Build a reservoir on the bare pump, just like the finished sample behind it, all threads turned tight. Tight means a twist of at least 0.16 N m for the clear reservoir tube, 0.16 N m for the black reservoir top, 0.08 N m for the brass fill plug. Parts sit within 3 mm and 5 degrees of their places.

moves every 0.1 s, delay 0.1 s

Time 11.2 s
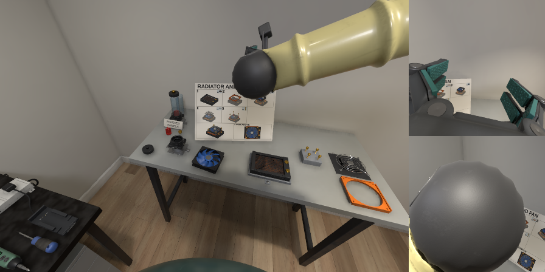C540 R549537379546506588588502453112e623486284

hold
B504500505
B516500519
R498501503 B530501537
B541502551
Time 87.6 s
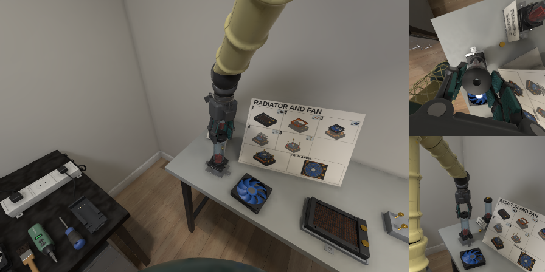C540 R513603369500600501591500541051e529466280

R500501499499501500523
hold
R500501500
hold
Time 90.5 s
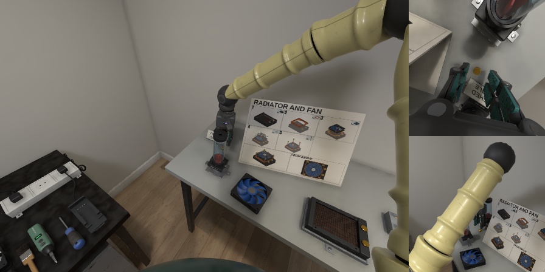C540 R521635400500600500402500519042e585504330

hold
hold
hold
R499499500
hold
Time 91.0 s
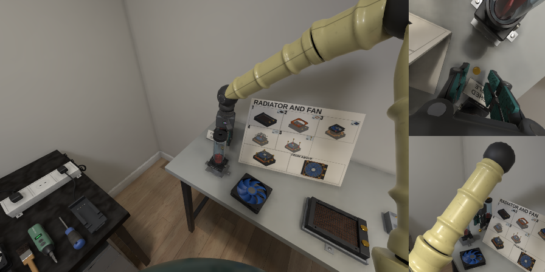C540 R521635400500600500402500519042e585504330

hold
hold
R501512500
R501524499
R501527499
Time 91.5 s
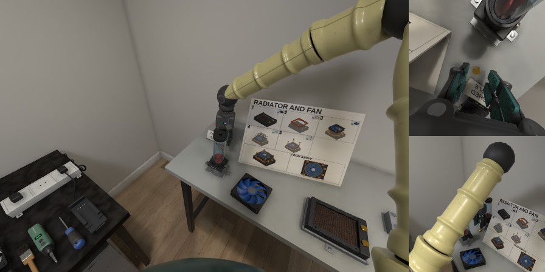C540 R520637400500600500402500519042e584505331

R501521500e499511509
R500511500
hold
hold
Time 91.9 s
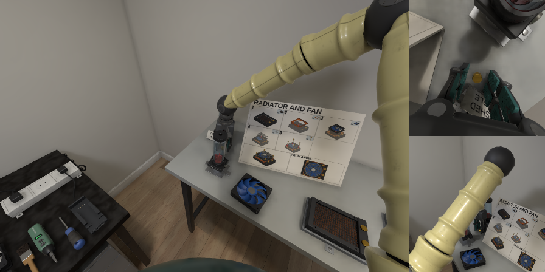C540 R521646400500600500402500519042e583509335

R499499499500500500460
R500499499500500500460
R500500500500500500464
hold
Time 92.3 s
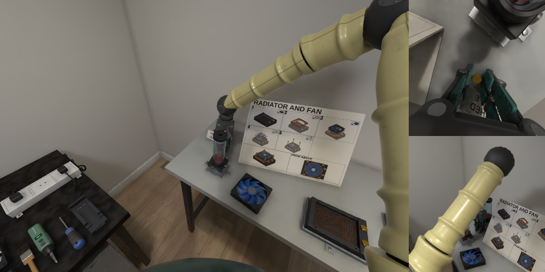C540 R521646400500600500402500519016e583509335

hold
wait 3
R500493500
R500486500
R500479500
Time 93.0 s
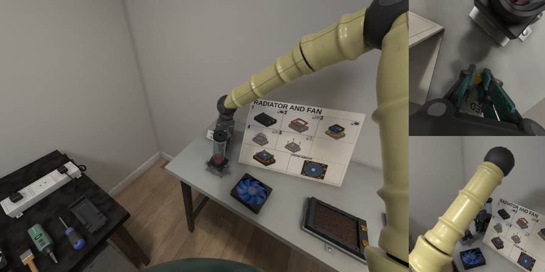C540 R521645400500600500402500519016e583509334

R500478499
R500485500
R500495500
hold
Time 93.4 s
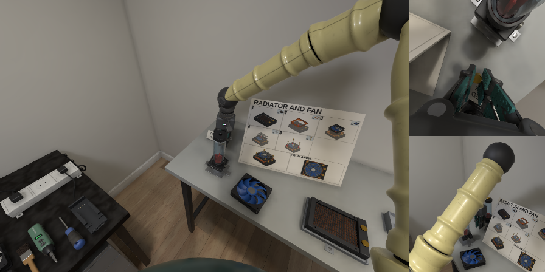C540 R521637400500600500402500519016e584505331

hold
hold
hold
hold
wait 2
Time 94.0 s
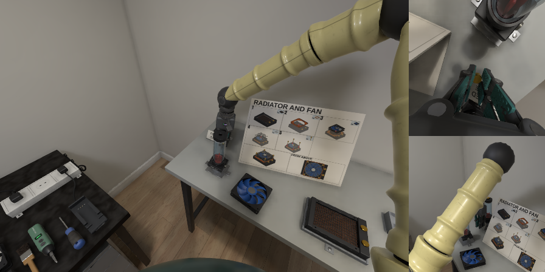C540 R521637400500600500402500519016e584505331

R500486499500498500500e507497495
R500473499500493500500
R500467499501477500500
R499469498501461500500e528503492
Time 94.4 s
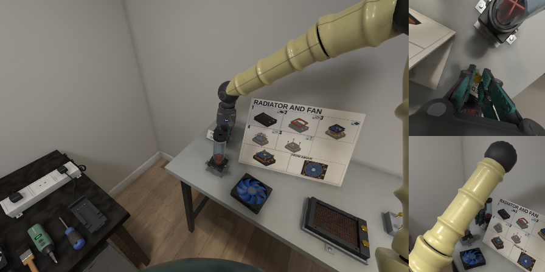C540 R521630400500600501400500510016e587503329

R499472497503452500500e532506492
R500473497507450500500e531503489
R499473494510450498500e530501486
R498474493511450497500e528500484
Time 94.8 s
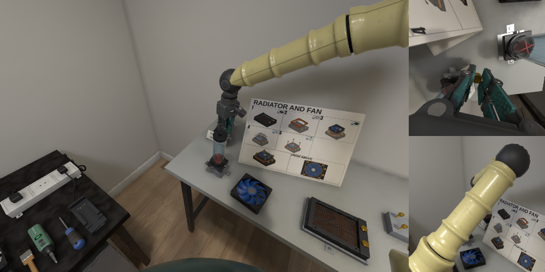C540 R521617398499600508419503442016e599504324

R498476492512451495500e526500484
R498476491512451494500e525500484
R497477490511451491500e522501486
R496478489509451489500e520503488
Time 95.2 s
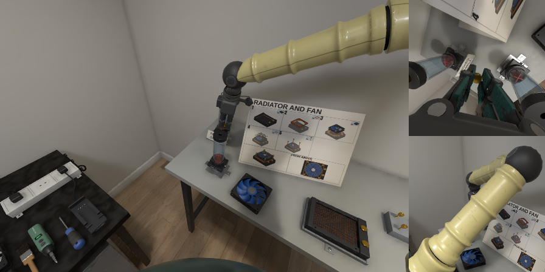C540 R520607395495597524481522404016e611504317

R496478488506451488500e518505491
R497479487502451487500e516507495
R497481485498453487500e511509500
R496482485495454488500e507509503
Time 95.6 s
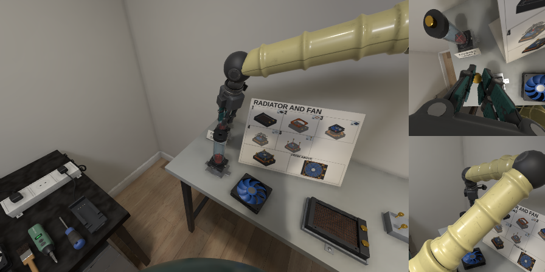C540 R519597389494596527554526420016e619506314

R495484484492454489500e504510506
R494485482491454490500e501511509
R493486480490452491500e501512510
R492488477490451493500e500513512
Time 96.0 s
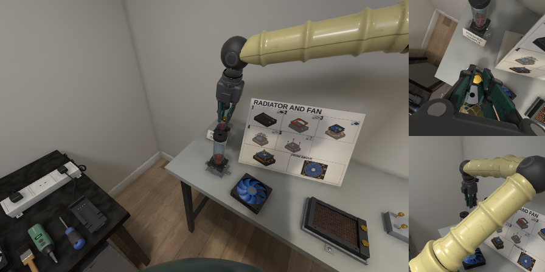C540 R517590382497599513596507473016e621510315

R491494475492451495500e501514511
R491501475494453497500e501515511
R493507480496462498500e501515510
R495512488497473499500
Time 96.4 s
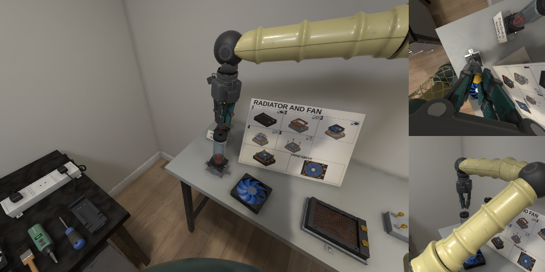C540 R514588372499600502593500536016e622516320

R497510494499485500500
hold
R499500499500499500500
hold
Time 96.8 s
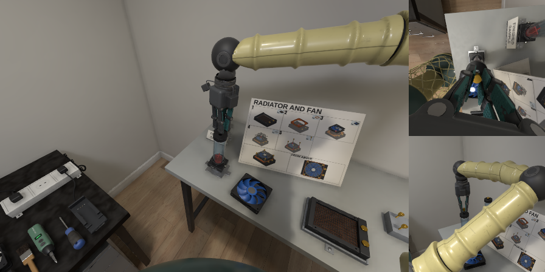C540 R513591369500600500581500559016e622519322

hold
R500506500
R500513500
R500515500
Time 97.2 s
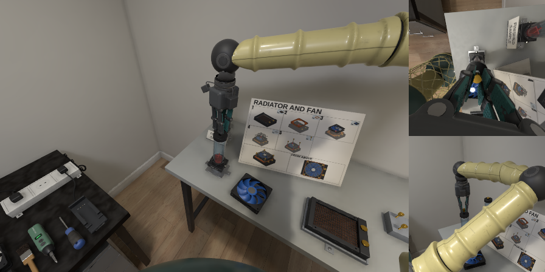C540 R513593369500600500580500560016e622519323

R500512500
R499506500
R500504500
hold
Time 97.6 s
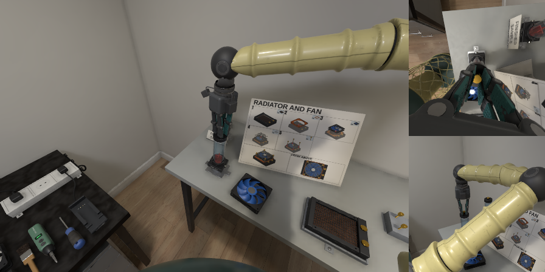C540 R512597369500600501580500560016e622521324

hold
R500503500500517500500e499497499
R500501500500534500500
R499501500499545500500e493483493
R499501500500551500500
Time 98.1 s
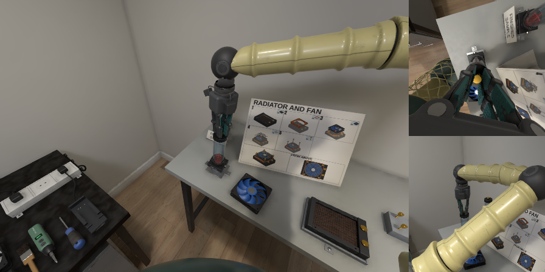C540 R512597369500600500592500538016e621518322

R500501500500554499500e489478490
R500501500500554499500
R500501500500554500500e487477489
R500501500500556499500
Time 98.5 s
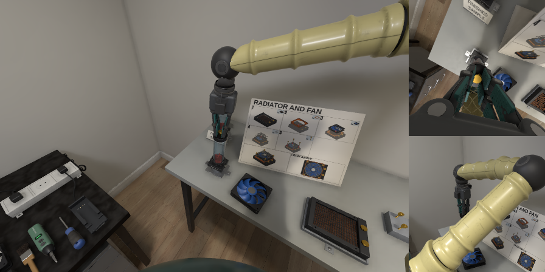C540 R513597369500600500592500461016e617509318

R500501500499556499500e481473487
R499501500500556499500
R499501499500557499500e477472485
R499501499500558499500
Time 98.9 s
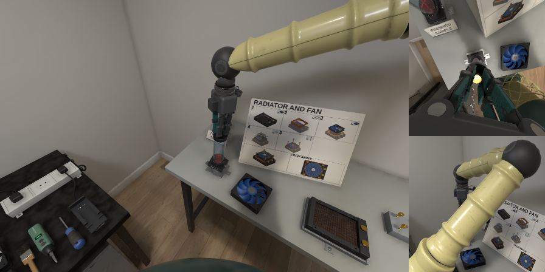C540 R512597369500600500532500405016e609497312

R500501500499558500500
R500502500499558499500e468471482
R499502499500559499500
R499502499500559499500e460472480
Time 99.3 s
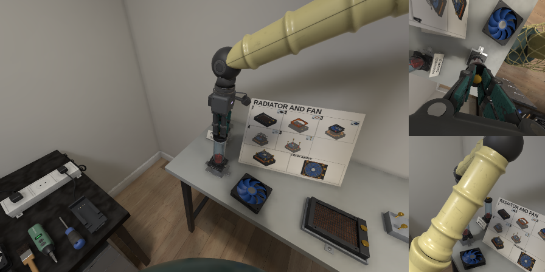C540 R513597369500600500447500415016e597484304

R499502499499559499500
R500502499499558499500
R500502499500559499500e450477480
R499502499500559499500
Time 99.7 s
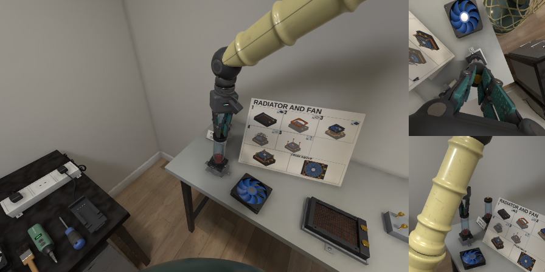C540 R513597369499600500403499477016e579473294

R500502499499559499500
R500502499499559499500e444488481
R499502499499558499500
R500502499499558499500
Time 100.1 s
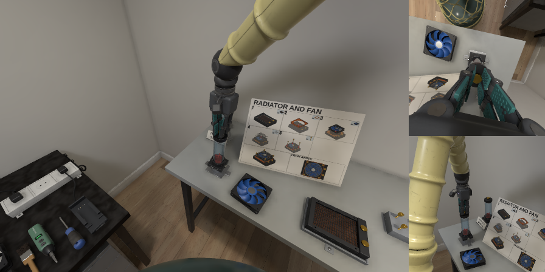C540 R513597369499600500429499570016e557465285

R500502499499559499500e440499484
R500502499499559498500
R500502500499556498500e442506487
R500501500500551499500e458506490
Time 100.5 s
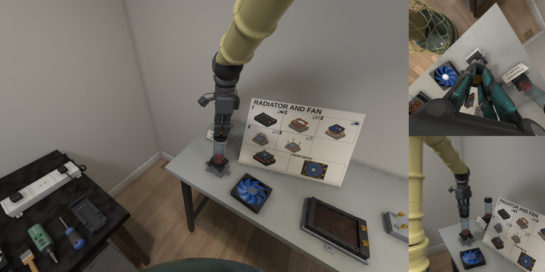C540 R513597369499600500510500600016e532464277

R500500500500546499500e477503494
R500499500499543499500e496500499
R500498500499540499500e496500498
R500497499500526500500
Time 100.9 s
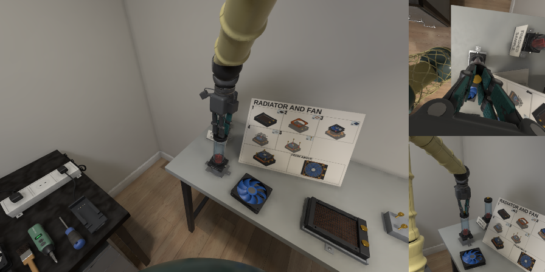C540 R513597369500600500574500568016e522466275

hold
R500497500500502500500
hold
R500500499
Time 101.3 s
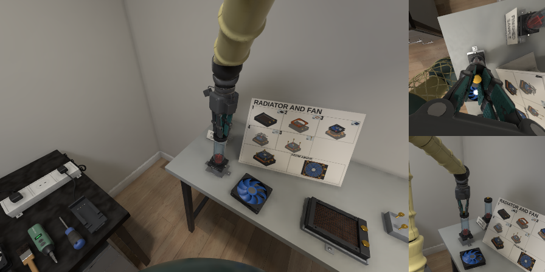C540 R513597369500600500587500549016e520466274

hold
hold
hold
R500499500500500500515
hold
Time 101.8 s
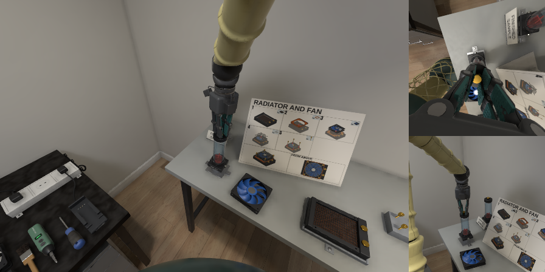C540 R513597369500600500588500548016e520466274

hold
hold
hold
R500501500500489500500
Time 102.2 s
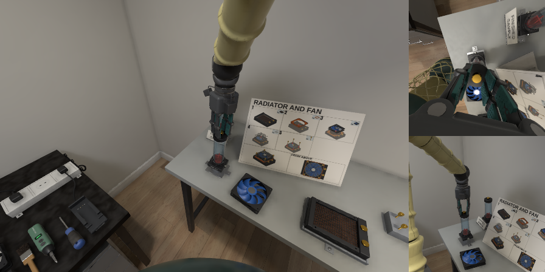C540 R513596369500600500588500548031e519466274

R500502500500474500500
R500502500500460500500e539495511
R500501500500449500500
R500500500500444500500e556498515
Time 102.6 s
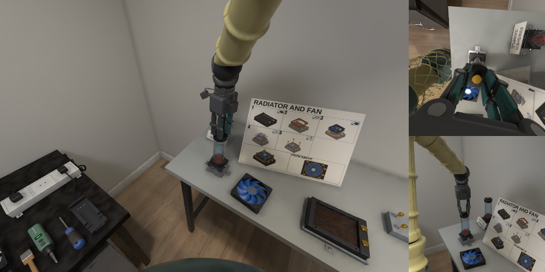C540 R513597369500600500565500576031e529465277

R500499500500443500500
R500499500500443501500
R499500500500443501500e555508519
R499500499500443500500
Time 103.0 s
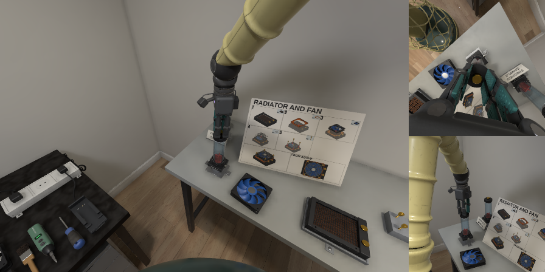C540 R513597369500600500484500599031e553465284

R500500500500443500500e553515521
R500500500500444501500
R500500500499444501500
R500500500500443500500e546524522
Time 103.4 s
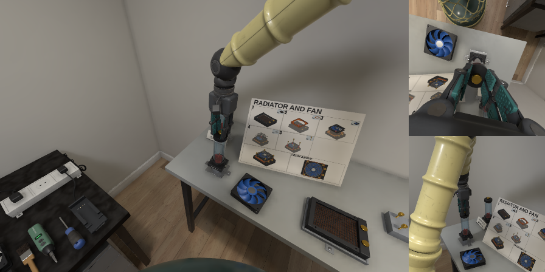C540 R513597369500600500415500552031e576471293

R499500500500443500500
R500500500500443501500e541528521
R500500500500443501500
R500500500500443500500e534530520
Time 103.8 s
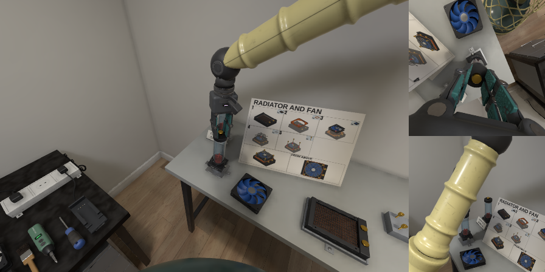C540 R513597369500600500405500468031e594482302

R499500499500443500500
R499500500500443501500e528531518
R499500500500443501500
R500501500500444500500e521529516
